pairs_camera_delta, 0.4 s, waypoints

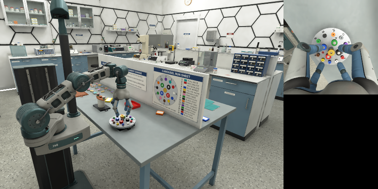R -129 108 1071, -2 94 33, 87 17 -45, 69, tips 0 -44 158, 44 0 157, 0 44 158, -44 0 157. Base. Camera 1407, 2 -94 -33

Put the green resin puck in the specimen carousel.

position x=-32 y=-46 z=-28 rotation rx=+0.0 ry=-0.7 rz=-0.1 grip=+1 thumb thumb_x=+0 thumb_y=-1 thumb_z=+0 index index_x=+1 index_y=+0 index_z=+0 middle middle_x=+0 middle_y=+1 middle_z=+0 ring ring_x=+0 ring_y=+0 ring_z=+0 | base forward=+0 left=+0 turn_left=+0.0
